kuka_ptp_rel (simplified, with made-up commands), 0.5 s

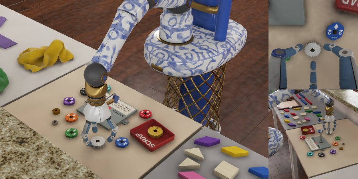R joints -14 62 -5 65 6 52 -52, 646 119 35, 1 1 -100, 50 87 1, 65, tips 0 -41 146, 35 21 146, -35 20 146. Torso joints 488. Base. Camera 1387 925 980, -62 -54 -56, -66 75 2

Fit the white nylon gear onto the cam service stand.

PTP_REL {A1 0.32, A2 1.68, A3 0.19, A4 -0.47, A5 -0.01, A6 -1.23, A7 -0.19}
GRIP(54.1)
SET_thumb({thumb_x 0.0, thumb_y 4.4, thumb_z 0.0})
SET_index({index_x -4.4, index_y -2.7, index_z 0.0})
SET_middle({middle_x 4.4, middle_y -2.7, middle_z 0.0})
